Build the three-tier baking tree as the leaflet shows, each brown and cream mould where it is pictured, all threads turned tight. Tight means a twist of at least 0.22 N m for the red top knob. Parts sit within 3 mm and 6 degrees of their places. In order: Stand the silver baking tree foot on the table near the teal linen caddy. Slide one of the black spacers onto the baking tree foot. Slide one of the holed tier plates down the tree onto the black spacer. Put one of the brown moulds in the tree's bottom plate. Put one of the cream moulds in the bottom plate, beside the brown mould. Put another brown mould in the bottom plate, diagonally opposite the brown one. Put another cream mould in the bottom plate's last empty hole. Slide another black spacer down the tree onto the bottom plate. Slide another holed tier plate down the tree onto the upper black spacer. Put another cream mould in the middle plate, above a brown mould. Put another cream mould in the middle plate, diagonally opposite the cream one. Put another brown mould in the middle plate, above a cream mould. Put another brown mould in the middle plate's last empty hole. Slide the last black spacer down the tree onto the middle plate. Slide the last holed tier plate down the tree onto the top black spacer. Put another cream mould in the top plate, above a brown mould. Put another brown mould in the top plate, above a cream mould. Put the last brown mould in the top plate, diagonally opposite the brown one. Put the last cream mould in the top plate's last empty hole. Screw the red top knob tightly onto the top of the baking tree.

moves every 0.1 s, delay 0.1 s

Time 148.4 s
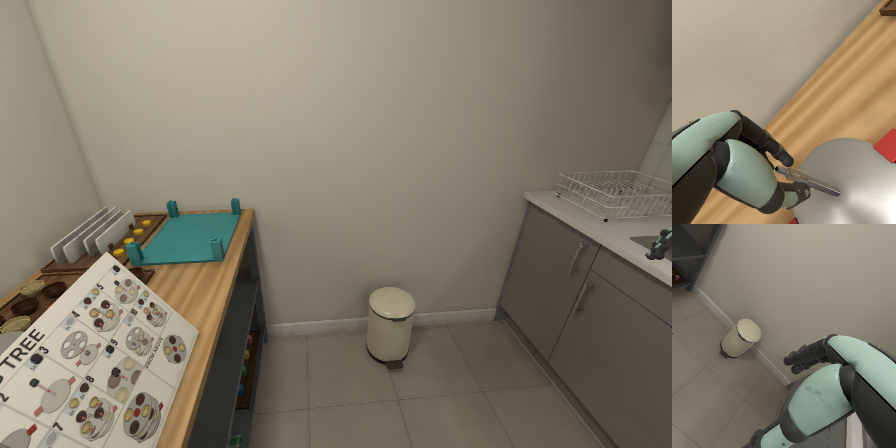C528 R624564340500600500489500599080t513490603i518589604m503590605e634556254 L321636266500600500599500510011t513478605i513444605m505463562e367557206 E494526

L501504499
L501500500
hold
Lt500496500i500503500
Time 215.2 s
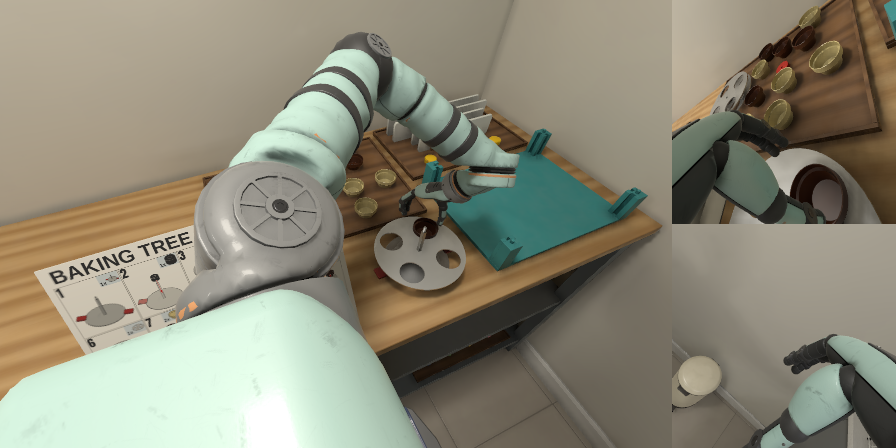C549 R645556145500600500592500539080t513490603i518589604m503590605e564548111 L544632373500600498586499449068t513501605i518421606m503421606e505545361 E567548

L456508527501487500500
L457509527501487500500
L461508524501488500500
L466507519501490500500
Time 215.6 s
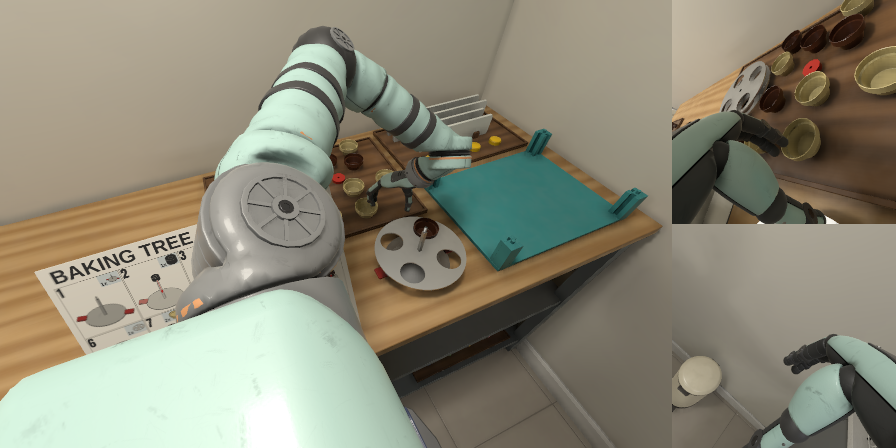C549 R645556145500600500592500539080t513490603i518589604m503590605e565548111 L527634384500600499594499467068t513501605i518420606m503421606e493545363 E567548

L476504514501493500500
L486501508500496500500
L493500503
hold
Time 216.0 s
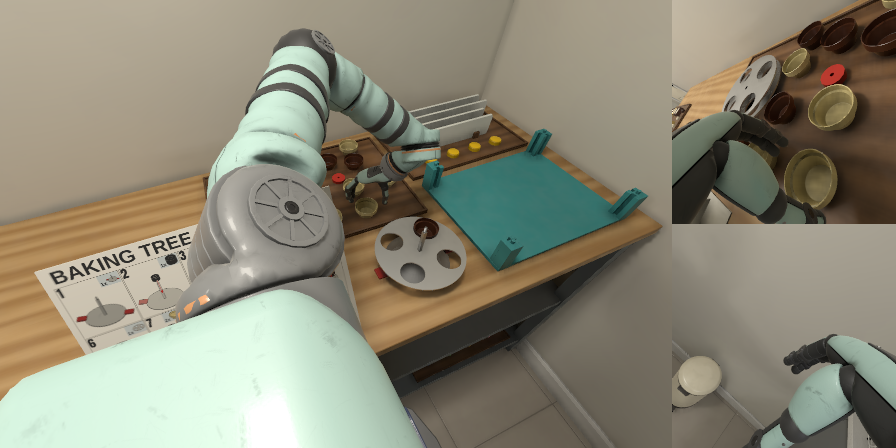C549 R645556145500600500592500539080t513490603i518589604m503590605e565548111 L516637391500600500598500478068t513501605i518420606m503421606e487546364 E567548

hold
hold
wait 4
L500504500
L500509500t500498500i500502500m500502500
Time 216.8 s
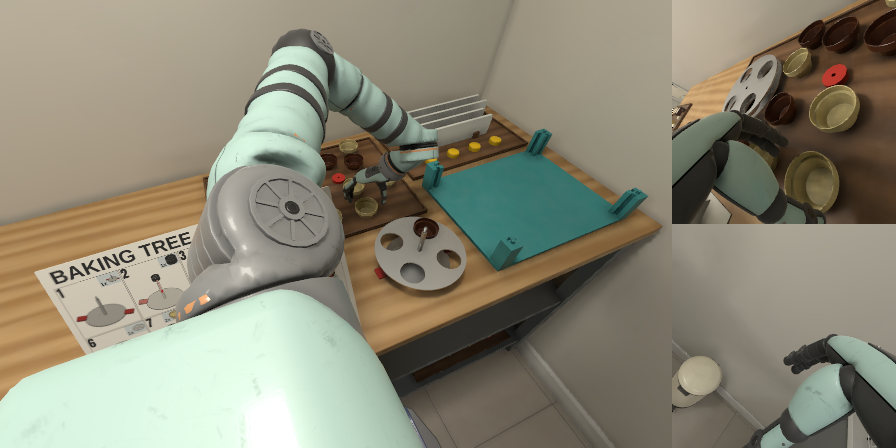C549 R645556145500600500592500539080t513490603i518589604m503590605e565548111 L515637391500600500598500478068t513501605i518420606m503421606e487546364 E567548

L499511501t500495500i500504500m500504500
L499511500
L499506500t500496500i500504500m500504500
Lt500496500i500504500m500505500
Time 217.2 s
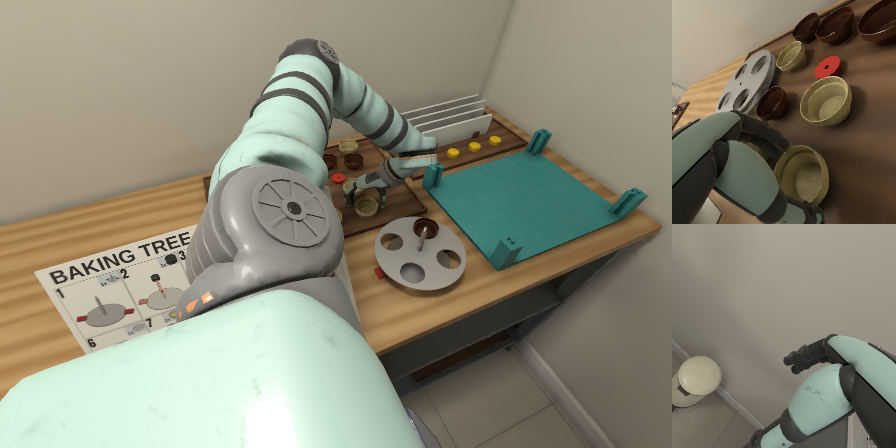C549 R645556145500600500592500539080t513490603i518589604m503590605e565548111 L515642391500600499598500478061t513497605i518424606m503424606e489549364 E567548

Lt500496500i500504500m500505500
Lt500496500i500504500m500505500
Lt500501500i500504500m500500499
Lt500498500i499500500m500501499
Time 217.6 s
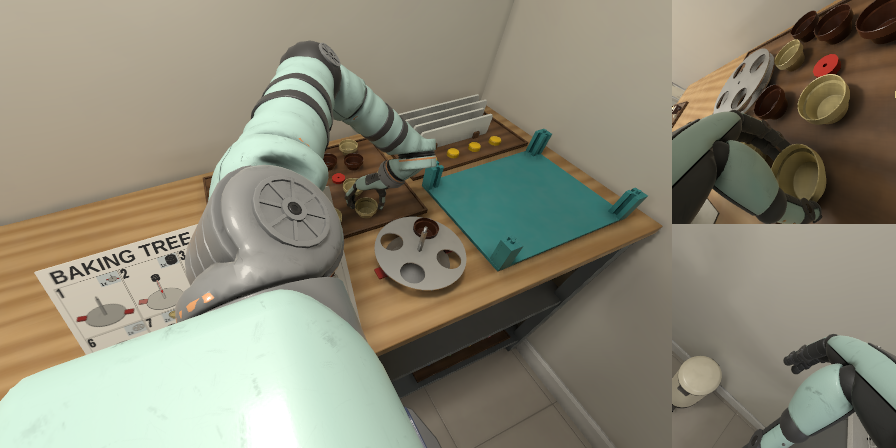C549 R645556145500600500592500539080t513490603i518589604m503590605e565548111 L515643391500600500598500478054t513494605i518428606m503428606e489549364 E567548

Lt500493500i499502500m500502499
Lt500491500m500503500
Li500504500
L499494500m500504500
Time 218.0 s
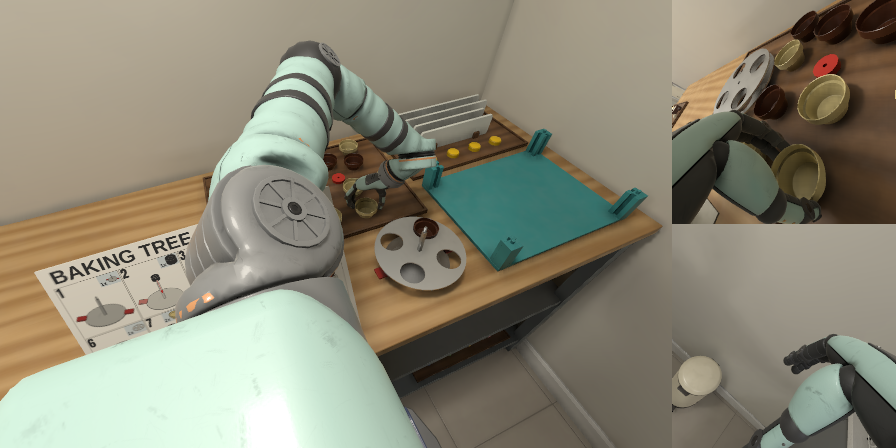C549 R645556145500600500592500539080t513490603i518589604m503590605e565548111 L515643391500600500598500478053t513494605i517428606m503428605e489549364 E567548

L499487499
L502478493500499500500
L505472485500497500500
L510475473500496500500
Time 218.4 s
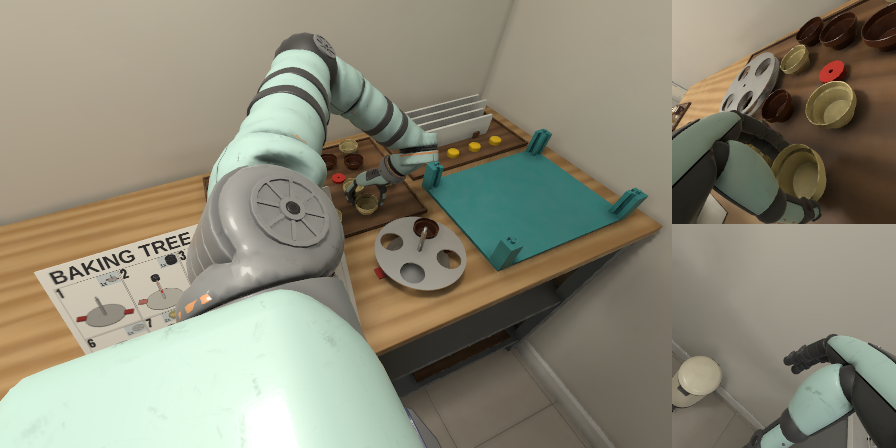C549 R645556145500600500592500539080t513490603i518589604m503590605e565548111 L516637390500600500598500479052t513493605i518428606m503429605e487546364 E567548

L515482461500494501500
L517487456500493501500
L516490456499493500500
L515497461499494500500
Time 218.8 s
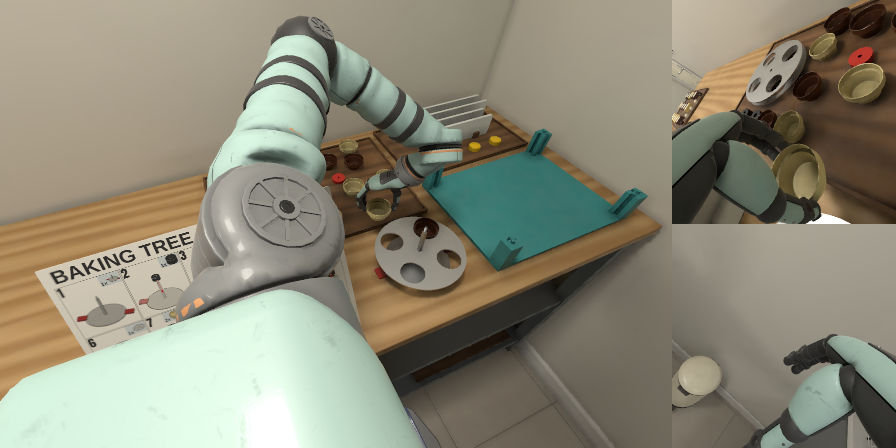C549 R645556145500600500592500539080t513490603i518589604m503590605e565548111 L522629375500600501599500487052t513494605i518428606m503429605e488542364 E567548

L512505468499495500500
L506509481
L501509492
L499506497
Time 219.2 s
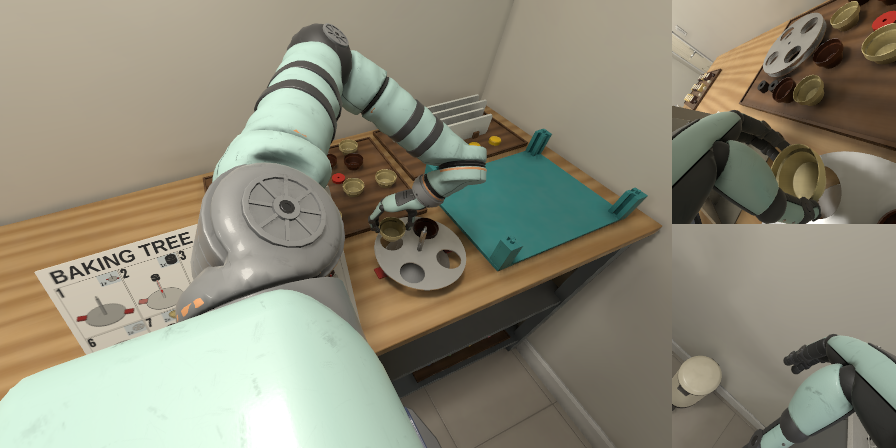C549 R645556145500600500592500539080t513490603i518589604m503590605e565548111 L527630362500600500600500494052t513494605i518428606m503429605e493544364 E567548

hold
hold
hold
L500505501
